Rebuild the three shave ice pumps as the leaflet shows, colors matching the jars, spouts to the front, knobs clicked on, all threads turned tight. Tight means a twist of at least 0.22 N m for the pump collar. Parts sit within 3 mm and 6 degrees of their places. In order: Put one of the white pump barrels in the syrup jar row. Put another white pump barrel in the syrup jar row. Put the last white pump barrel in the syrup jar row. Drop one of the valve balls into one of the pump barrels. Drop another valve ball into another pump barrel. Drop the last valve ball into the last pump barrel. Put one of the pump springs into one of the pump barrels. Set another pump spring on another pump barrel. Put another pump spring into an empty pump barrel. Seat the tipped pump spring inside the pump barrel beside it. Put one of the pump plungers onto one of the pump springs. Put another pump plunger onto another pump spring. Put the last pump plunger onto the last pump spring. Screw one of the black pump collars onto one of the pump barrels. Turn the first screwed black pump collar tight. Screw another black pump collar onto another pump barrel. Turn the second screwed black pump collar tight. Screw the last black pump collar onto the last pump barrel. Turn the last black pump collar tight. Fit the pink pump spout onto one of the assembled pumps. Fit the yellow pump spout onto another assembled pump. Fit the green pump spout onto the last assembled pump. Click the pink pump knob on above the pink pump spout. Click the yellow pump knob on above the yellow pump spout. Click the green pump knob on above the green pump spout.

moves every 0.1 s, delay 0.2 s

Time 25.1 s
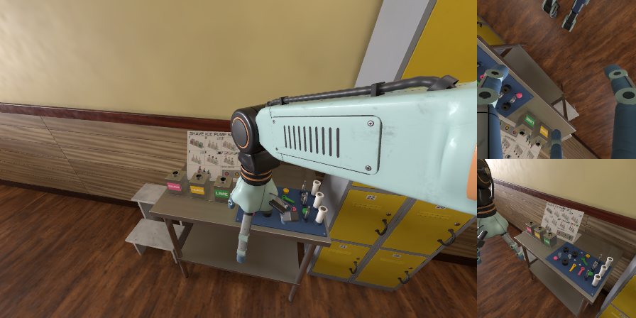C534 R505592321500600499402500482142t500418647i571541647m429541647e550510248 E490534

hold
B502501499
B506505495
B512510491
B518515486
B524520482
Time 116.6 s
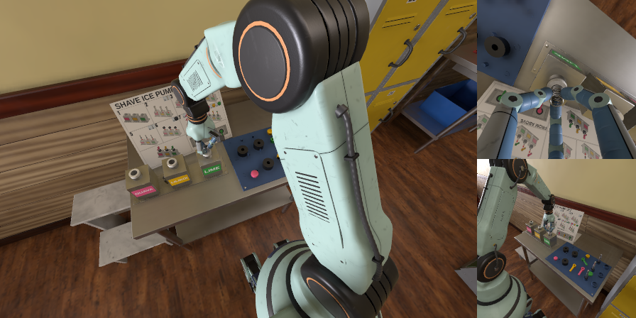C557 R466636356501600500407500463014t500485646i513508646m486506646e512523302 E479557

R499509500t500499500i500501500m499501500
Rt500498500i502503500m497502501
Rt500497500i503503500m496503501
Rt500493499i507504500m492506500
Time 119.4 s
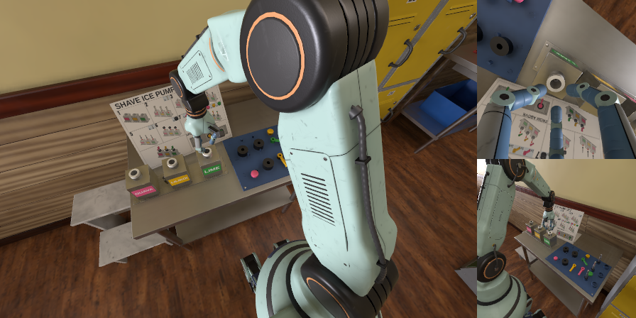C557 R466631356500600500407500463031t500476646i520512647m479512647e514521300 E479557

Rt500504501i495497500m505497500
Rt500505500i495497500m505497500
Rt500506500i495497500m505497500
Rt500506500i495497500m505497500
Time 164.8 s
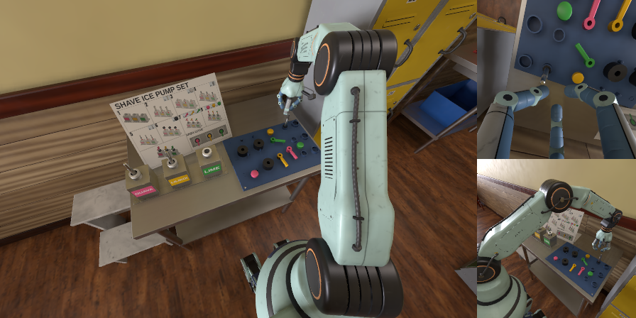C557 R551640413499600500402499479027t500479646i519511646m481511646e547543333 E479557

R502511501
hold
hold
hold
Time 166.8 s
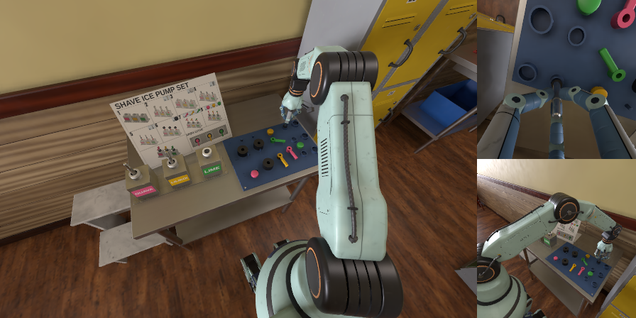C557 R557658416500600500402500479009t500488646i511506646m489506646e550555339 E479557

R479470486
R469471480i489494494
R463476476t500509495i488493493m512493492
R461481474t500510495i487493492m513492492
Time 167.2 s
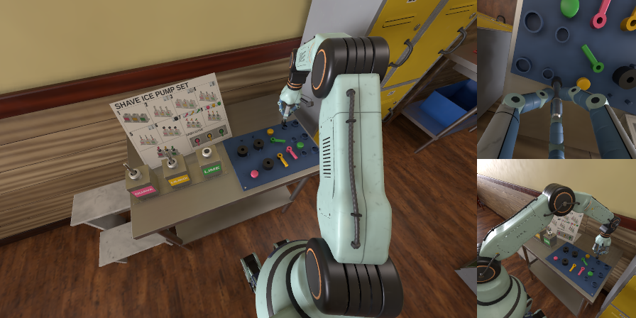C557 R550647412500600501402500479009t500488646i511506646m489506646e547547335 E479557

R460482473499500500500t500511494i486492491m515491491
R459484473i485492491
R459485473
R458485473t500511494
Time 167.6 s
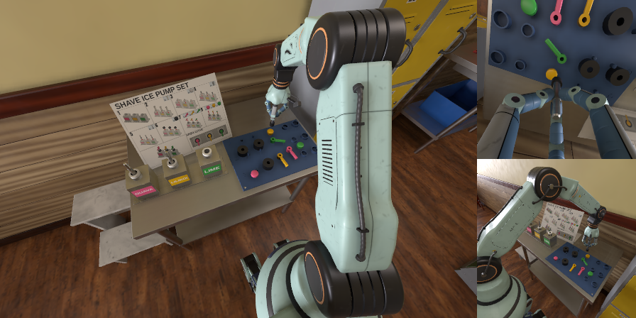C557 R533638401500600501402500479008t500488646i510506646m490506646e539534325 E479557

R459485473
R459485473
R459485473
R459485473
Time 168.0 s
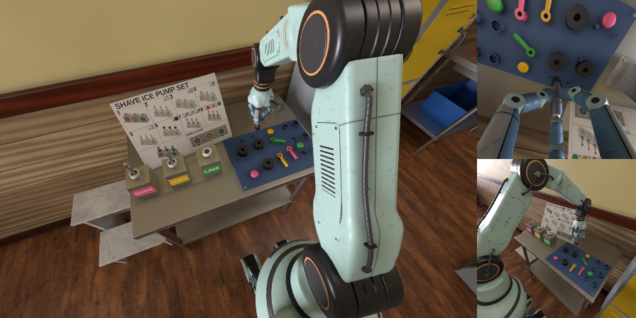C557 R515632389500600500402501479008t500488646i510506646m490506646e532526316 E479557

R459485473
R459486473
R459486474
R459486474
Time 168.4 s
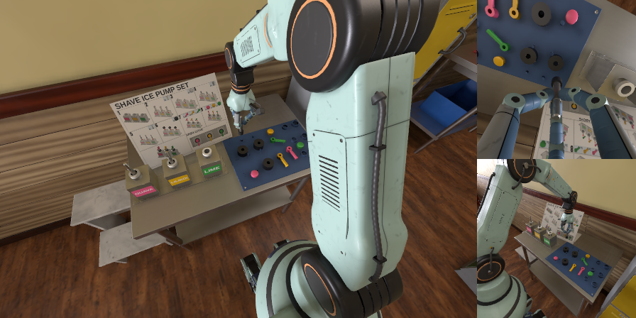C557 R497625376501600500402501479008t500488646i510506646m490506646e527520307 E479557

R458487473
R459490473
R460494474
R469501479
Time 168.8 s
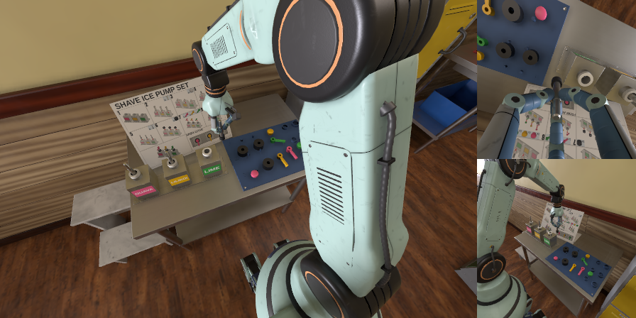C557 R479619364501600500402501479008t500488646i510506646m490506646e522517300 E479557

R478507486
R489508493
R497506498
R500503500500500501500
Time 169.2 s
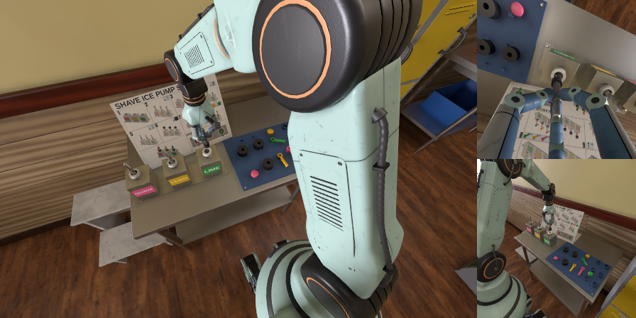C557 R467620356501600500402501479008t500488646i510506646m490506646e517518297 E479557

hold
hold
R500508500
R500516501
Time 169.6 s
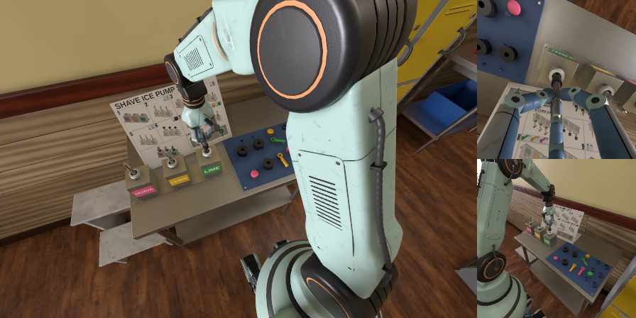C557 R466622356500600500402500479008t500488646i510506646m490506646e517518297 E479557

R500517501
R500513500
R500512500
R500513500
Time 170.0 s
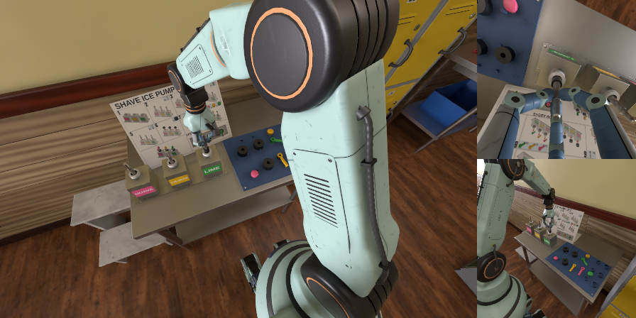C557 R466628356500600500402500479008t500488646i510506646m490506646e515520299 E479557

R500513500
R500511500t500509496i489493494m511493494
R500507500t500503499i496498498m504498498
R500504500t500499500i501501500m499500500
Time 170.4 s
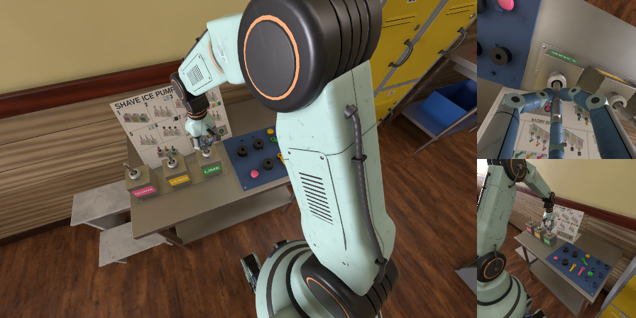C557 R466632356500600500402500479008t500488646i510506646m490506646e514521301 E479557

Rt500497500i503502500m497502500
Rt500495500i504502500m496502500
Rt500492500i507504500m493504500
Rt500494500i505503500m495503500
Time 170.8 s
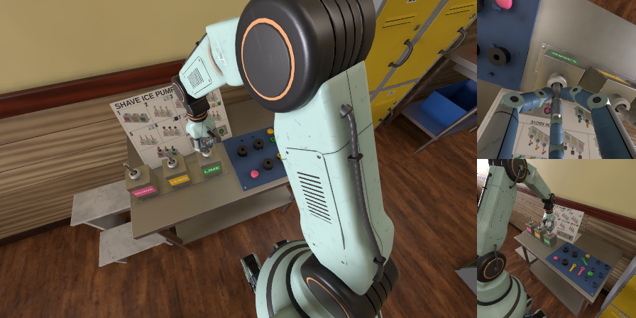C557 R466635356500600500402500479013t500485646i513508646m487507646e513522302 E479557

hold
R501499500t500495500i506503500m495503500
R503493501500498500500t500483500i515508500m485509500
R508488504500494500500t500482500i516509500m484510500
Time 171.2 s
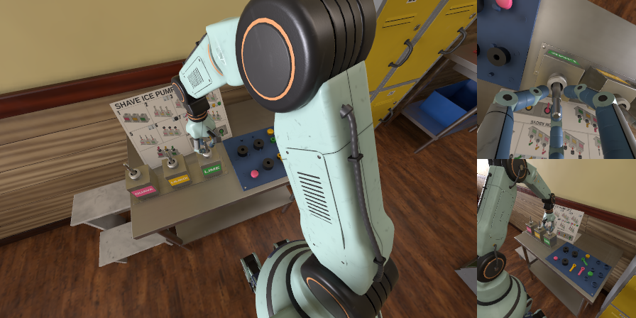C557 R466635356500600500402500479026t500479646i518511646m482510646e513522302 E479557

R521498512500485500500
R533513519500477500500
R539523522500473500500
R539526522500472499500m499500500
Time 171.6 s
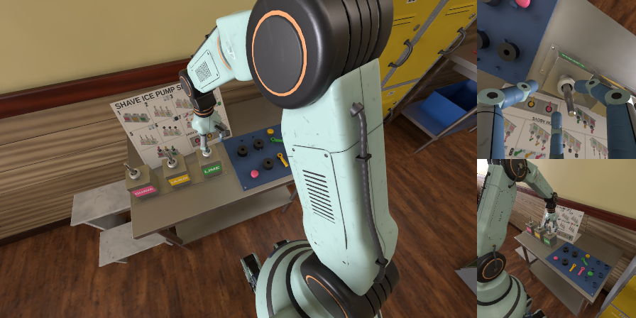C557 R473633360500600500407500463061t500461646i533519646m467519646e516521302 E479557

R538528522500472499500
R538529522501472500500
R536529520501474500500
R532528517500478499500
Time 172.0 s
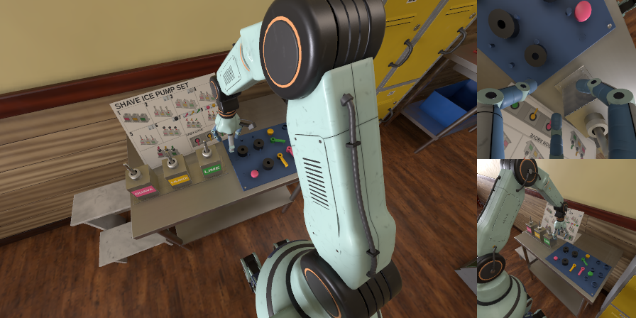C557 R490645370500600499430499429064t500460646i534520646m465520646e520525310 E479557

R521524512500485499500
R511518506501492500500
R504510502501496500500
hold
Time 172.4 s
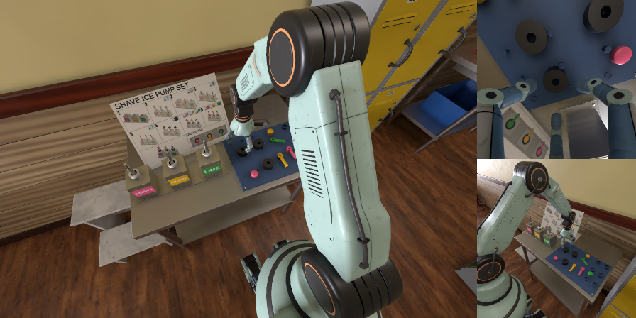C557 R501656376500600499453499412064t500460646i534520646m465520646e523531318 E479557

hold
hold
R500508500
R500517500
R500522500
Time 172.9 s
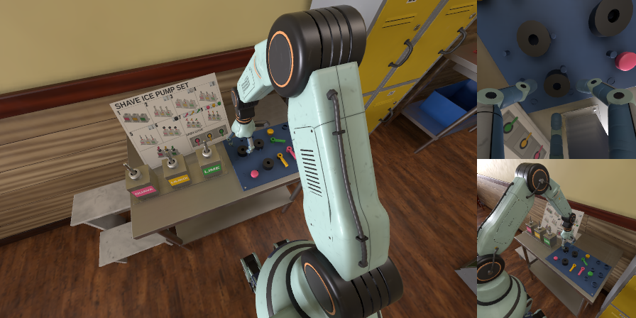C557 R502658376500600500455500411064t500460646i534520646m465520646e523532320 E479557

R500521500t500504500i496498500m504498500
R500516500
R500509500t500504500m504498500
R500504500t500504500i496498500m504498500
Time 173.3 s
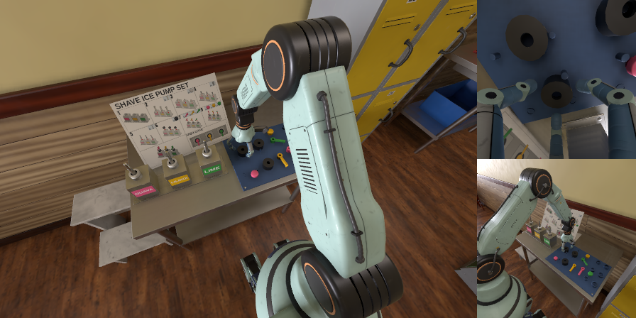C557 R502666376500600500455500411063t500461646i534520646m466520646e522537323 E479557

R500502500t500504500i497498500m504498500
Rt500504500i497498500m504498500
Rt500504500i497498500m504498500
Rt500504500i497498500m504498500
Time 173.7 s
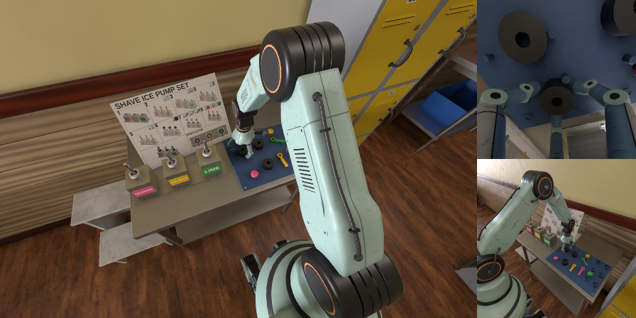C557 R502669376500600500455500411052t500466646i529517646m471517646e521539325 E479557

Rt500504500i497498500m499500500
Rt500501500i498499500m503498499
Rt500506498i491495497m510494496
R500499500t500511496i485491494m517490493
R500491500t500513495i483490492m519489492
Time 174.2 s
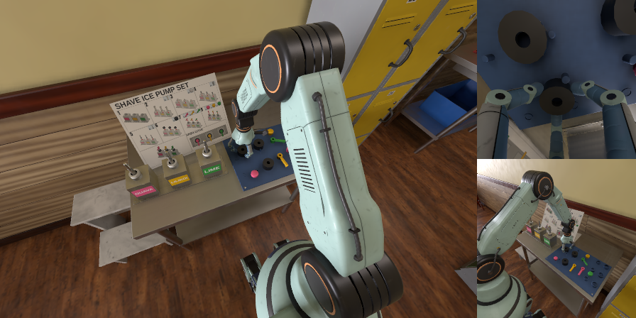C557 R502669376500600500455500411046t500470646i527516646m473516647e521539325 E479557

R500481500t500513495m517490493
R499468499i484491493
R497458498500499500500
R494451497500498500500
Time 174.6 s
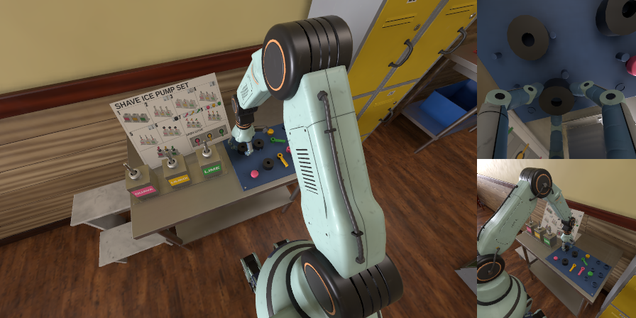C557 R502663376500600500455500411043t500471646i526515646m474515646e522536323 E479557

R491449496500497500500
R486451493500495500500
R481453491499492500500
R474457489499490499500
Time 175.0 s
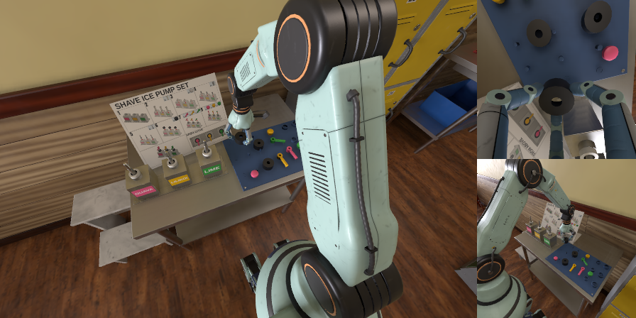C557 R499642375500600501458500409043t500471646i526515646m474515646e524526313 E479557

R468462486499488499500
R463469483500486500500
R459476481500484501500
R456484480499483500500
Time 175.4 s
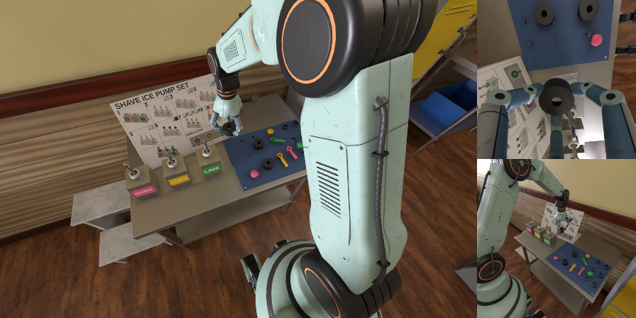C557 R488625370500600500471500404043t500471646i526515646m474515646e523519303 E479557

R455490481499483500500
R455493481500483501500
R455494480500483501500
R455494480500482500500
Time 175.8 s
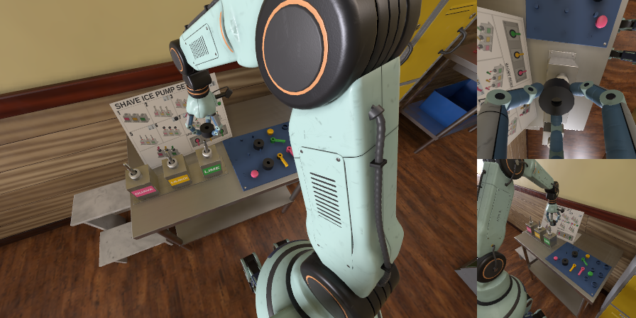C557 R467617361500600500499500400043t500471646i526515646m474515646e518518299 E479557

R454495480500482500500
R454495480499483501500
R455495480499483501500
R455495480500483500500
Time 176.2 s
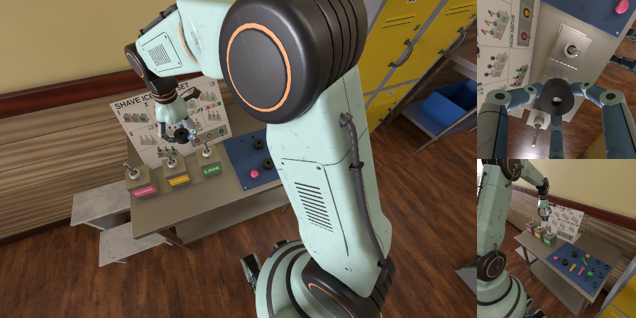C557 R450615353500600501523500403043t500471646i526515646m474515646e510521297 E479557

R455495480500483500500
R455496480500483501500
R455498480500483501500
R455501480500483500500
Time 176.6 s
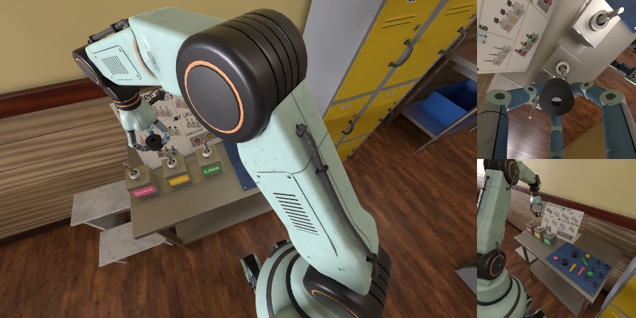C557 R427612342501600500550500413043t500471646i526515646m474515646e499526296 E479557

R456505480500483500500
R463514483500486501500
R474522488500490501500
R487524495
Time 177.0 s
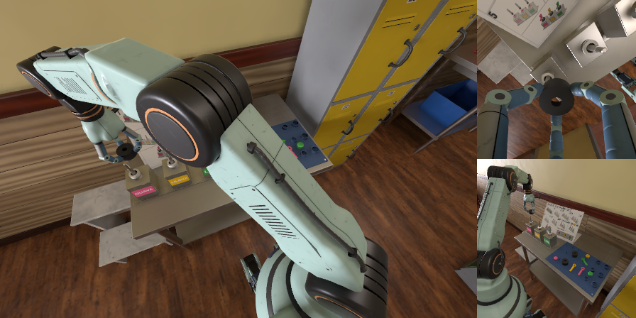C557 R408613333501600500571500429043t500471646i526515646m474515646e486536294 E479557

R496523499
R500522501
R501521500
R500520500
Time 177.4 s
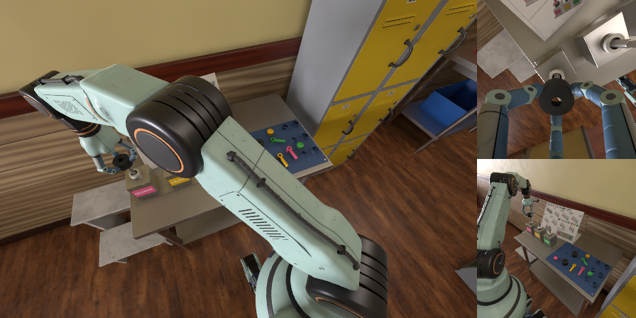C557 R403623331500600500575500434043t500471646i526515646m474515646e480543294 E479557

R500517500500499500500
R500510500
hold
hold
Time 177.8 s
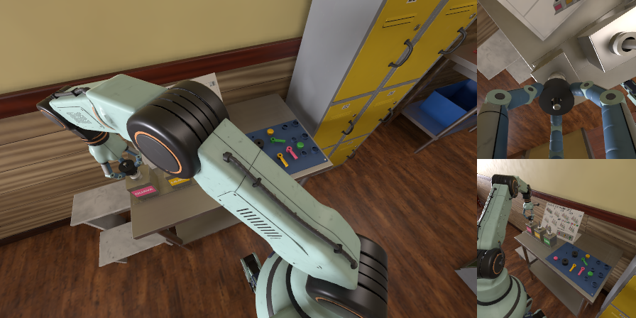C557 R403632331500600500575500434043t500471646i526515646m474515646e479545295 E479557

R500500500
R501502500
R501504500
R500505500
R500506500
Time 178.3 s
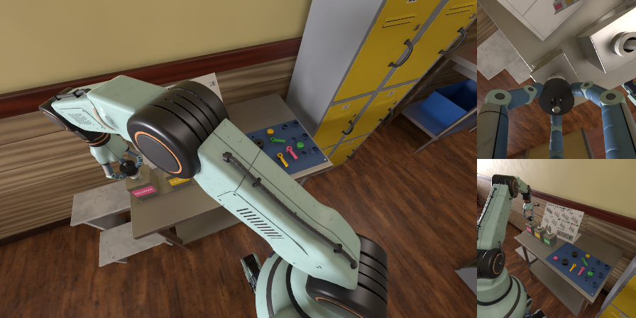C557 R403633331500600500575500434043t500471646i526515646m474515646e479545295 E479557

R500506500
R501506500
R501506500
R500506500
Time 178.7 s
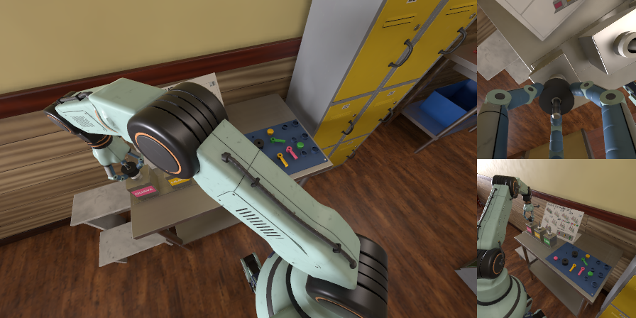C557 R403635331500600500575500434043t500471646i526515646m474515646e479546296 E479557

R500505500
R500505500
R500505500
R500506500
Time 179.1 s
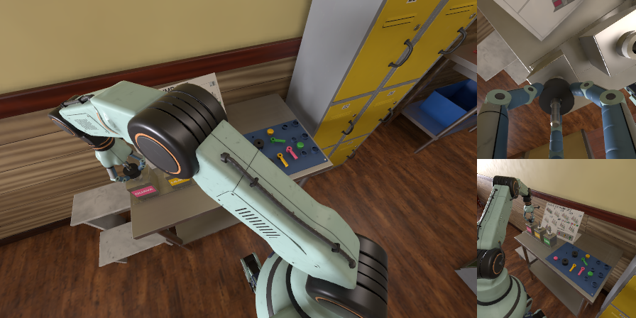C557 R403638331500600500575500434043t500471646i526515646m474515646e478547296 E479557

R500506500
R500506500
R500505500
R500505500
